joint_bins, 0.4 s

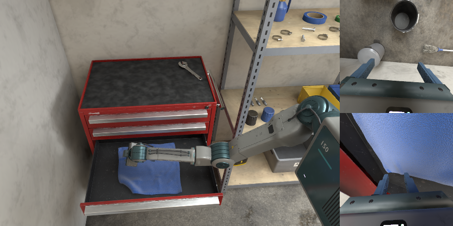R joints 39 12 52 -24 -65 4, 772 -495 729, 37 -55 -75, 18 83 -52, 39. L joints 48 0 68 0 -116 0, 725 240 870, 0 0 -100, 0 100 0, 110. Torso joints 704. Camera 615 338 1779, -6 -74 -68, -100 8 0

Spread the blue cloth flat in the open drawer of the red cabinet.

139 121 121 151 95 153 97 128 128 128 128 128 128 255 128
